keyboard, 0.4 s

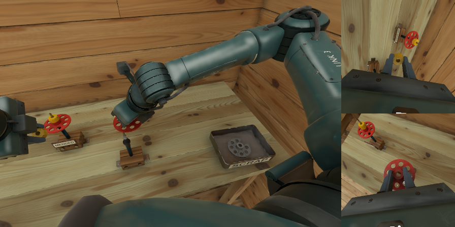R -129 338 320, -47 81 35, 59 -1 81, 26. L -333 317 241, -15 84 52, -25 -54 81, 24. Base. Head -25 46. Camera 1352, 0 71 70, 100 0 0

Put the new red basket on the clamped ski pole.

R> a12 f3 s25 x5 L> x24
